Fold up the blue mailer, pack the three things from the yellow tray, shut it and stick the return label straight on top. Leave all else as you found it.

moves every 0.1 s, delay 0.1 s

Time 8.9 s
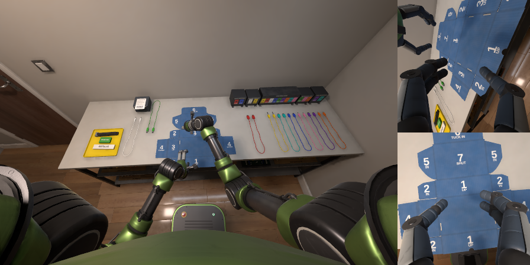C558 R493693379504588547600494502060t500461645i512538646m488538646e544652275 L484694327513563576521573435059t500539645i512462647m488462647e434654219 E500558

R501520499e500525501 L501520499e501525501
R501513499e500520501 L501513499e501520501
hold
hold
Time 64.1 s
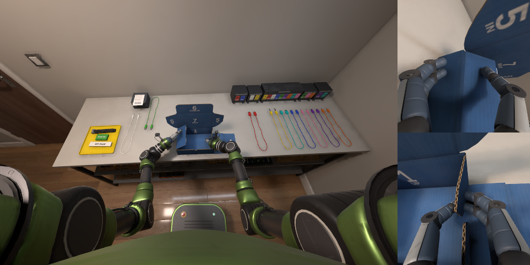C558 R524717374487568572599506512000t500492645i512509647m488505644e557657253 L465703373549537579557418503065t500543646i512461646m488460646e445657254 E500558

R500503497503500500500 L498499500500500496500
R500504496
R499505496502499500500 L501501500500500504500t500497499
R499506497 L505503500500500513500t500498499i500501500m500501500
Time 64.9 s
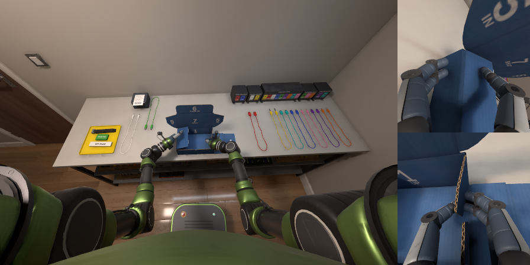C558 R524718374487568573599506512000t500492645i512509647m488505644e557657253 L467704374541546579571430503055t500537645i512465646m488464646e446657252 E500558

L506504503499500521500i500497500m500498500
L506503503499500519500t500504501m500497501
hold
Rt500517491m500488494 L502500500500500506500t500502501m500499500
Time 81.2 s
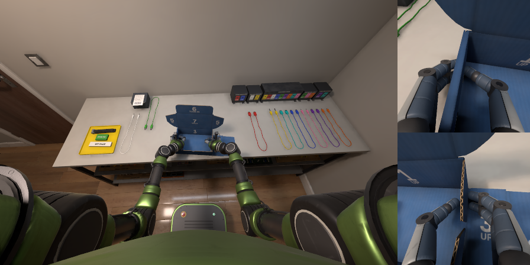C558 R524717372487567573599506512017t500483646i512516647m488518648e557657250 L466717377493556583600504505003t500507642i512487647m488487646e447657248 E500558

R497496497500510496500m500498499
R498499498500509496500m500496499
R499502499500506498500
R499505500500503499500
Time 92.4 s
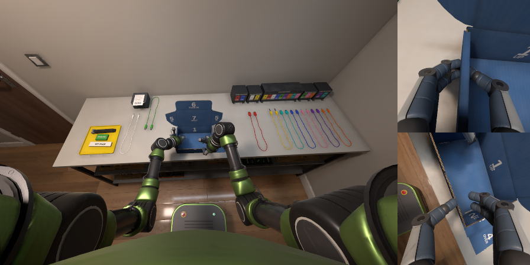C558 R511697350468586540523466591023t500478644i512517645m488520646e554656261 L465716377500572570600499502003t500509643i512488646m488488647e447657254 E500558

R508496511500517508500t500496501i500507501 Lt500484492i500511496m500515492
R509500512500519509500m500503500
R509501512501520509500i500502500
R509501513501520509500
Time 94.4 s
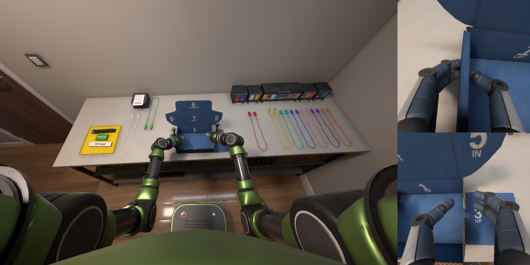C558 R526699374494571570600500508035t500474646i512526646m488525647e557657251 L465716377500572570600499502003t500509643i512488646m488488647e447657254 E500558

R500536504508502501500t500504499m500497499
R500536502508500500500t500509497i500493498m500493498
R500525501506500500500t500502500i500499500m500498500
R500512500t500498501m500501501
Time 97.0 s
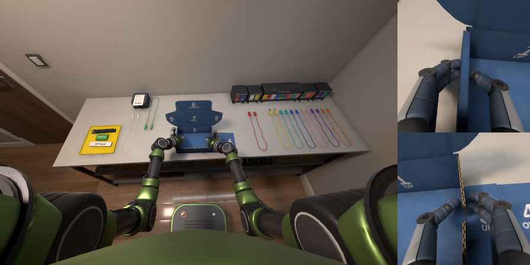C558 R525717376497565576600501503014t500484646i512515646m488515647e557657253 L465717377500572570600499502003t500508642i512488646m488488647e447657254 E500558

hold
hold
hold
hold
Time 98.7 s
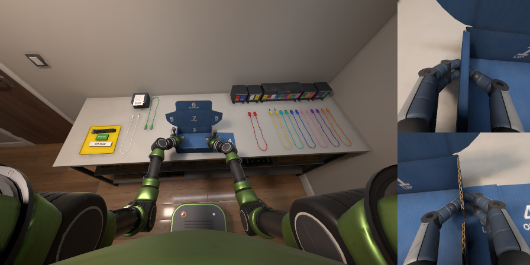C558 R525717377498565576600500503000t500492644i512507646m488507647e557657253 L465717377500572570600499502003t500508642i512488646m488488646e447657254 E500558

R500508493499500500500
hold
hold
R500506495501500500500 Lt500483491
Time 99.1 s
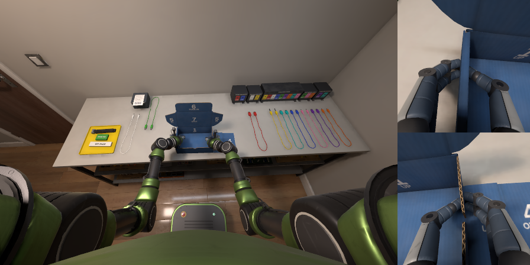C558 R525718376498567574600500503000t500492644i512507646m488507647e557657253 L465717377500572570600499502003t500508642i512488647m488487646e447657254 E500558

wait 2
R500507496 L501500500502501499500t500485492i500509498
R499508496 L501500499503502499500
R499509496 L501500499504502499500t500486493i500508498m500514494
R500510497 L501501499505502499500
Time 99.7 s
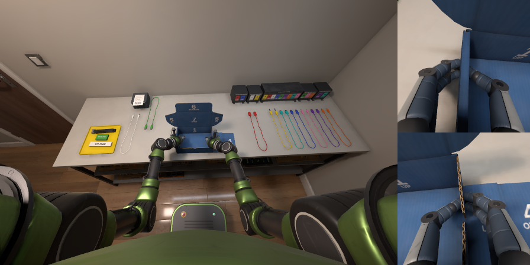C558 R525718376498567574600500503000t500492644i512507645m488507647e557657253 L465717377501571571600498501004t500508642i512487647m488487647e447657254 E500558

L502501499506503498500
L502501499506503498500
hold
hold
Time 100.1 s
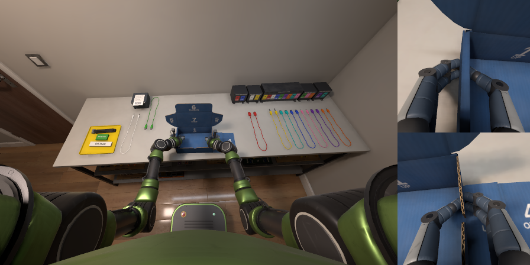C558 R525718377498567574600500502000t500492644i512506645m488507647e556657254 L466716377503569573600496499004t500508642i512487647m488487647e447657254 E500558

Lt500487493m500514494
hold
L502501499505501500500
Li500508498
hold
L502502499
L502504499
L502508500506501500500t500488494i500507498m500512495
L502511500507501500500
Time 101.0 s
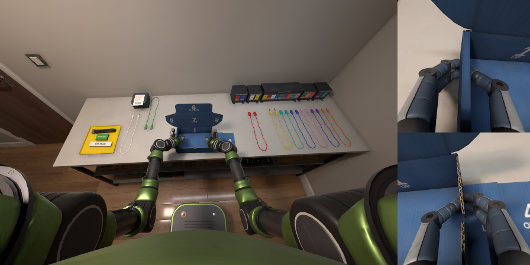C558 R525718377498568574600500502000t500492644i512506645m488507647e556657255 L465717378504568573600496499004t500508642i512487647m488487647e447657254 E500558

L502513500t500492496i500513494
L502514500507501500500
hold
L503513500t500491496
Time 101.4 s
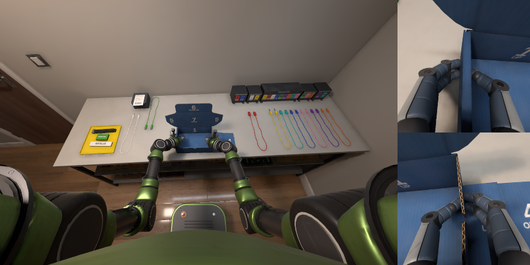C558 R525718378498567574600500502000t500492644i512506645m488507647e556657256 L465717378503568573600497499004t500509643i512488646m488488646e447657256 E500558

hold
hold
L503514500
L502515500506500499500
L502516500506500500500
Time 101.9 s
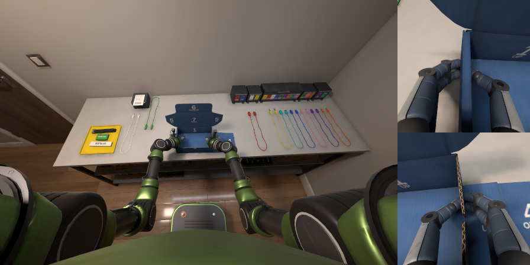C558 R525718378498567574600500502000t500492644i512506645m488507647e556657256 L465717378503568573600498498004t500510643i512488646m488488646e447657256 E500558

L502517499506500501500
L501517499506500501500
L501518499506500502500
L501518499506500501500
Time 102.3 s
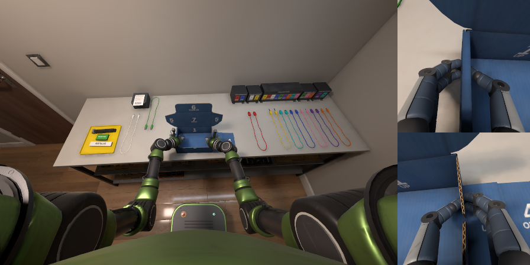C558 R525718378498567574600500502000t500492644i512506645m488507647e556657256 L464717379501569573600501498004t500510643i512489646m488489646e447657256 E500558

hold
hold
L502519500508501500500t500490497i500509497m500508497
Lt500492497i500508497m500506497
L502520500508500501500t500493498i500507498m500505498
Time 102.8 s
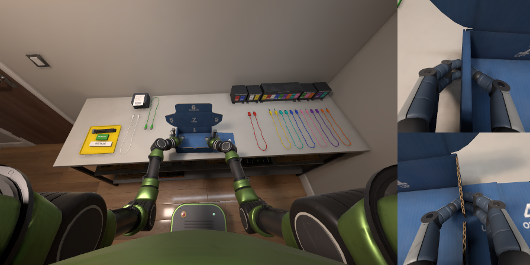C558 R525718378498567574600500502000t500492644i512506645m488507647e556657256 L464717379501569572600501498004t500511643i512489646m488490646e447657256 E500558

Lt500494498i500506498
L502520499507499498500m500504499
Lt500495499i500505498
Lm500503499
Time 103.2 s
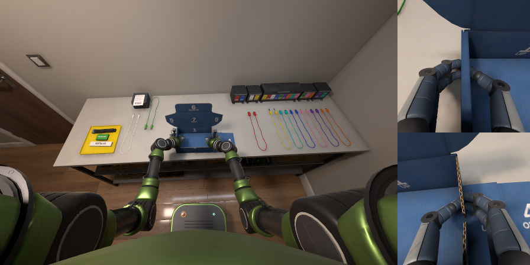C558 R525718378498567574600500502000t500492644i512506645m488507647e556657256 L464717379500568573600505495005t500512643i512489646m488490646e447657256 E500558

hold
hold
L502517499505497495500
L503513499503496494500t500495498
L503509499502496494500
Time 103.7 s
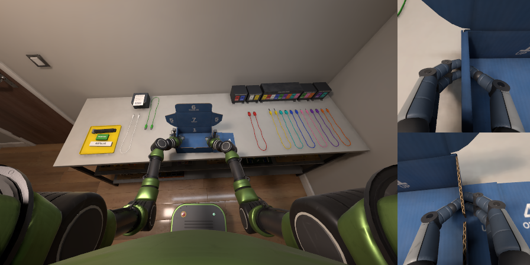C558 R525718378498567574600500502000t500492644i512506645m488507647e556657256 L464717379500568573600505495005t500512644i512489646m488491646e447657256 E500558

L503504500503497496500
R499509497501499500500 L503499501504499499500
R500508497500499500500 L503496500503499499500
R500508498499499500500 L503496500503499499500
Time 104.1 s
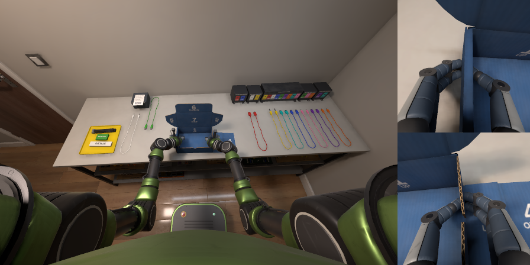C558 R525718377498568573600500503000t500492644i512507645m488507647e557657254 L465717377501572570600499500005t500513644i512490646m488490646e447657255 E500558

R500507498499500500500 L503496501
R500506498498500500500
R500506498497500500500
hold
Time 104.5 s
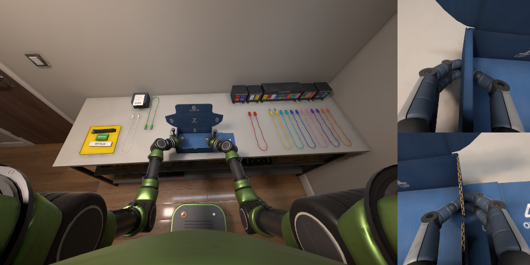C558 R525718376498569572600500503000t500493644i512507645m488507647e557657254 L465717377501571570600498500006t500512644i512489646m488489646e447657254 E500558

R500506498
hold
hold
L502497501500500501500
L502497502498500501500
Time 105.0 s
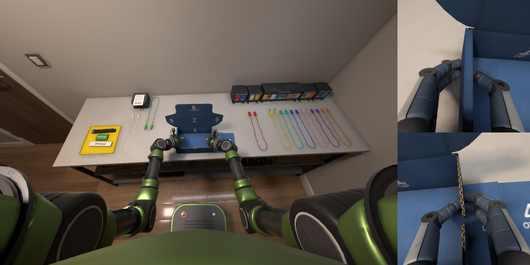C558 R525718376498570572600500503000t500493644i512507645m488507647e557657255 L465717376501571570600498500006t500512644i512489646m488489646e447657254 E500558

L502496503497500501500
L502497503497500500500
L502497502
hold
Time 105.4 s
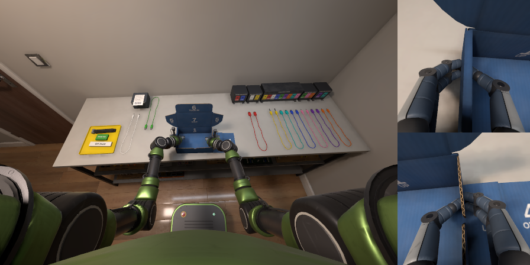C558 R525718376498570572600500503000t500493644i512507645m488507647e556657255 L465717377501575567600498500005t500512644i512489646m488489646e447656255 E500558

hold
Lt500496499m500505498
R500506498497500500500
R500506498496500500500
hold
Rt500515493
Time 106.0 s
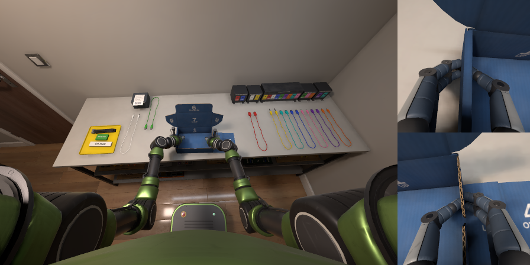C558 R525718376498571570600500503000t500493644i512507645m488507647e556657255 L465717377501575566600498500005t500512644i512489646m488489646e447656256 E500558

hold
hold
L503498501504500500500t500493497i500508497m500508496
L503500500507499501500t500492497m500509496
L503502499507499501500i500509497
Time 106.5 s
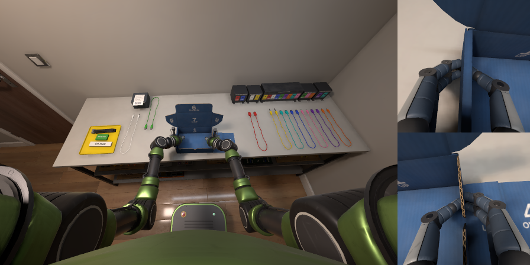C558 R525718376498571570600500503000t500493644i512507645m488507647e556657255 L465717377501574567600498501005t500511644i512489646m488489646e447656255 E500558

L503503499506500501500
L503506499506500500500
L503509499
L503511499507500501500t500491496i500508497m500508497
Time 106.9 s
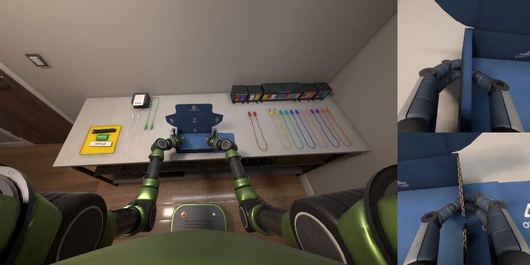C558 R525718377498571570600500503000t500493644i512507645m488507647e556657256 L465717377500571570600499501005t500511644i512489646m488489646e447657254 E500558

L503513499508500501500
L503513499
hold
L503513499
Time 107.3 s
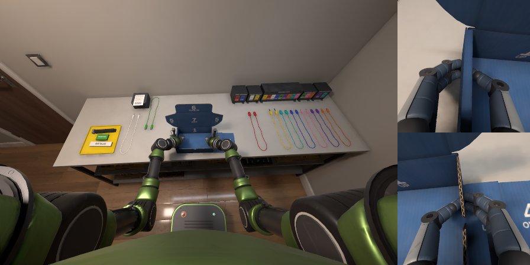C558 R525718377498571570600500503000t500493644i512507645m488507647e556657257 L465718378500571570600499502004t500511644i512490646m488489646e447657255 E500558

hold
hold
L503514499508500501500
L502515500508500502500
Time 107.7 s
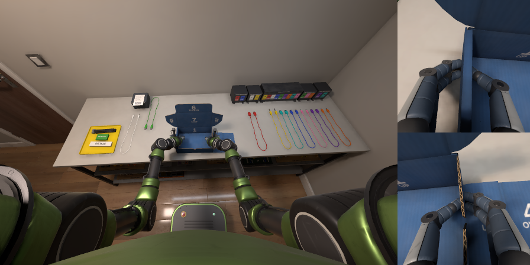C558 R525718377498571570600500503000t500493644i512507645m488507647e556657257 L465718378499571570600500501004t500511644i512490646m488490645e447657256 E500558

L502517500508500502500
L501517499508500502500
L501518499
hold
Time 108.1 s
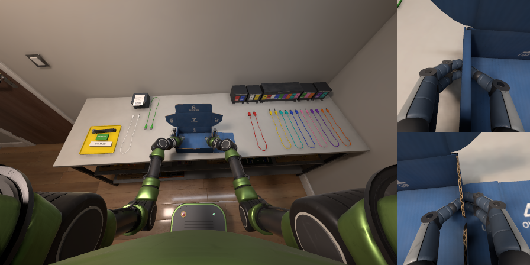C558 R525718378498571570600500503000t500492644i512507645m488507647e556657257 L464718378497571570600504500004t500512644i512490646m488491645e447657256 E500558

hold
Rt500518490i500487494m500484492 L502511499506498496500t500492497i500505498m500504499
Rt500521488i500484493m500482491 L503505499504498495500t500497499i500502499m500501499
L503497500503499494500t500501500i500499500m500499500
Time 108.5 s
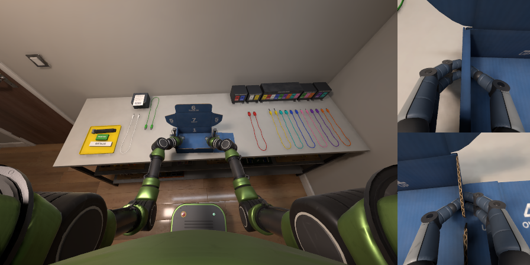C558 R525718378498571570600500503000t500492644i512507645m488507647e556657257 L464718378497572570600505500005t500513644i512490646m488491645e447657256 E500558

R500506498498500500500m500481490 L503489500504501496500
L503478499502501498500t500502500i500499500m500499500
Rt500516492i500487495m500485493 L502466498500500499500t500501500m500501500
R500504498t500505498i500495498m500495498 L502456495495500500500t500505500i500495500m500496499
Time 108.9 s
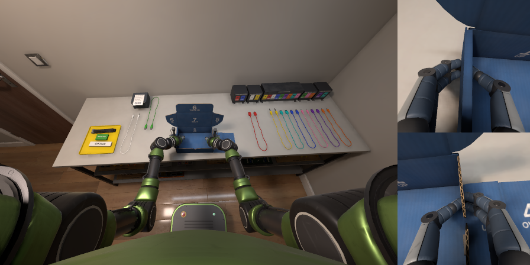C558 R525718376498572570600500503000t500493644i512507645m488507646e556657255 L465715376501573569600499500009t500514645i512488646m488488646e447657254 E500558

R499502498499499500500t500499500i500501500m500501500 L502451493490500500500i500494500m500495499
R500500498t500498500i500502500m500503500 L511454492486500501500t500508500i500490500m500488499
R500497498499499500500t500500499i500500499m500501500 L523462493484499503500t500504500i500495500m500491500
R501485498493498501500t500499500i500501500m500501500 L540477496484497505500t500505501i500495501m500493501
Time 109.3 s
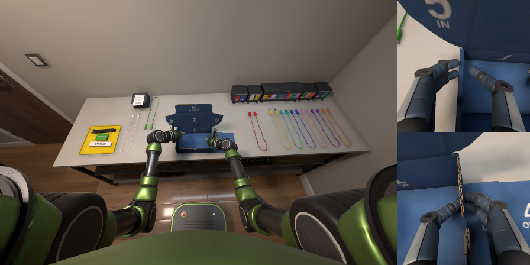C558 R525718376498572569600500503001t500491644i512509645m488509647e556656255 L467699374501580561600499500020t500519645i512482646m488482645e447657254 E500558

R501471498487498502500t500496500i500504500m500504500 L551491498485497506500m500498501
R501460500482498503500t500485501i500515501m500514500 L549510500488497505500i500498500m500500501
R502458500480498504500t500493501i500506501m500505500 L538525501491498504500i500499500
R504458500479497504500t500489501i500511501m500510500 L521542501
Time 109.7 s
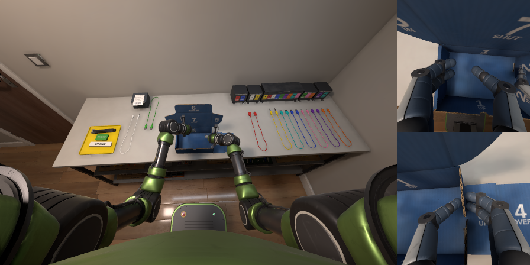C558 R525708375494582557600503506017t500482645i512516646m488516647e556656260 L484696373493590543600506504030t500524646i512477647m488476646e452655265 E500558

R509460499480497505500t500496500i500505500m500505500 L509552501
R523471494482497505500t500488500i500512500m500513500 L502551500
R538484489485497505500t500497500i500504500m500504500 L500543500
R549499485488498505500t500491500i500510500m500510500 L500533500
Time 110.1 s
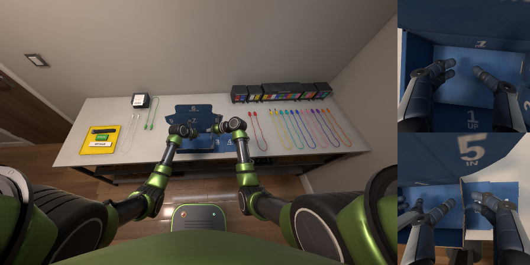C558 R528696374488592538599510507031t500475645i512524646m488523647e557654268 L488712373491591540600508504030t500524646i512477647m488477646e453654266 E500558

R553510485491498504500t500496500i500504500m500504500 L500526500
R550523490494499503500t500489500i500511500m500511500 L500516500
R545535496t500492500
R541544501i500506500 L499513498
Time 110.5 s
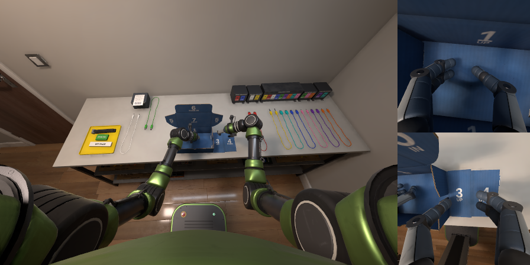C558 R546699370482595526598516508048t500467645i512532646m488532647e561653272 L488719375491591542600507504030t500523645i512477647m488475645e453654269 E500558

R536546502 Lm500502502
R522539502 Lt500502501m500503502
R507529500 Lt500503501
R494516500 Lm500504503
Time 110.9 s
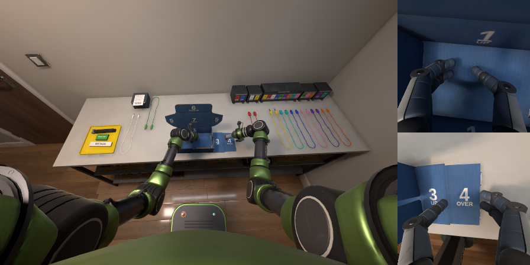C558 R559714370481595525598517508060t500461645i512538646m488538647e565652276 L488719375491591541600508504029t500523645i512477647m488475645e453654269 E500558

R488507500
R485501500 L498513498499500499500
R486500500 Lt500503502m500504503
R489495500m500498500 Lt500503501
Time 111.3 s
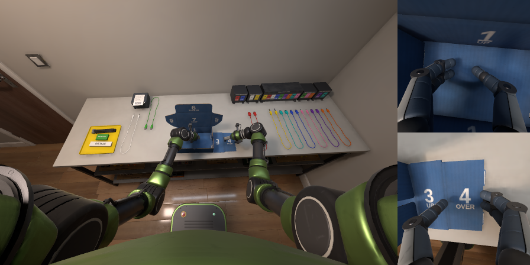C558 R556718371482595525598516508061t500461645i512538646m488540647e564652276 L488719376491591541600508505030t500524645i512477647m488476646e453654270 E500558

R492490500m500494500 Lt500503501
R494485501m500490499
R494482501m500487499
R492480501m500485499
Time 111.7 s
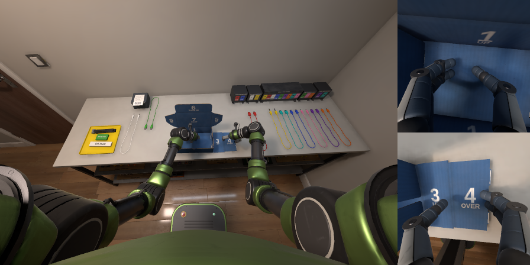C558 R554715370482595525598516508064t500461645i512538646m488547647e563653275 L487719375490591541600509505030t500524645i512477647m488476646e453654270 E500558

R490478500m500483499
R486478500m500481498
R483480500m500480498
R479484500m500478498
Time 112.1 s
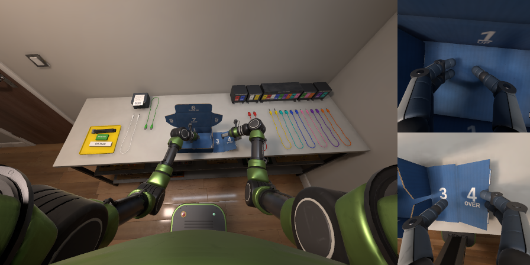C558 R552707370483595525598516508064t500461645i512538646m488547647e562653274 L487719376490591541600509505030t500524645i512477647m488476647e453654270 E500558

R477487500m500478498 Lt500504501
R474490499m500477497
R477492500t500497500i500503500m500479498
R495495501499500503500m500481498
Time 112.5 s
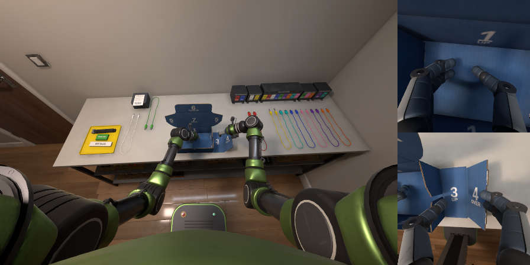C558 R545701371484595526599515508062t500461645i512538646m488542646e561653273 L487719376490591541600509505030t500524645i512477647m488476647e453654270 E500558

R518498504499500504500t500496500i500504500m500490500
R536510507499499507500t500495500i500505500m500503502 Lm500503502
R541524509500499510500t500499500i500502500m500513502
R534541511499502511500t500494500i500507500m500520502 Lm500502502
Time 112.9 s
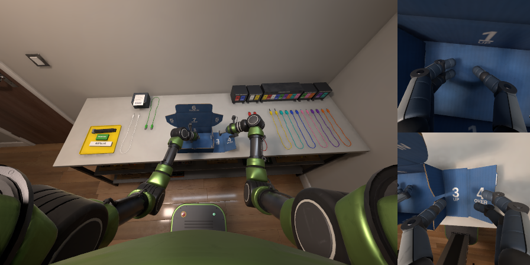C558 R551701372478595524598520509062t500456645i512542646m488529646e565652276 L488719376491591541600508505030t500525646i512477647m488478647e454654270 E500558

R524547512499506510500m500517500 Lt500502501
R512536509m500511500 Lm500502502
Ri500502500 Lm500502502
R501505501500501500500
